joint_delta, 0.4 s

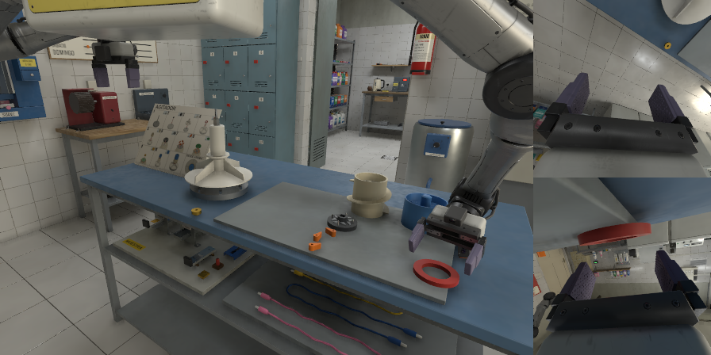R joints 14 59 -63 60 103 -96 17, 164 -497 64, -77 45 -45, -51 -86 0, 94. L joints 1 64 -4 144 72 -109 52, 289 344 375, 0 0 -100, 0 -100 0, 94. Torso joints 507. Base. Camera -438 -314 404, 90 27 -33, 29 -96 1

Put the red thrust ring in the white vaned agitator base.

R514446494406476497457500 L500500499500500500500500 B500500500
